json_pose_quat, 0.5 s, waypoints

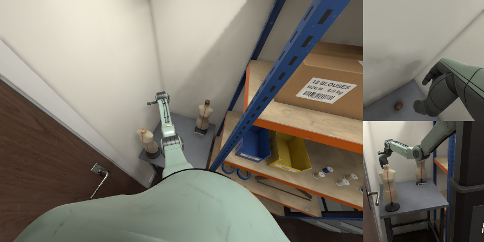R 709 429 231, 0 0 -100, 89 45 0, 30, tips 20 22 148, 20 90 150, 8 52 90, -13 49 80. Base. Head 21 52. Camera 100 27 983, 57 22 -79, 36 -93 0
{"arm": {"position": [0.709, 0.429, 0.231], "rotation": [0.000, -0.523, -0.853, -0.001], "gripper": 0.030, "thumb": [0.020, 0.022, 0.148], "index": [0.020, 0.090, 0.150], "middle": [0.008, 0.052, 0.090], "ring": [-0.013, 0.049, 0.080]}, "base": [0.000, 0.000, 0.000], "head": [0.366, 0.916]}

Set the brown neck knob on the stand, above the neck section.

{"arm": {"position": [0.710, 0.428, 0.076], "rotation": [0.000, -0.519, -0.855, -0.001]}}
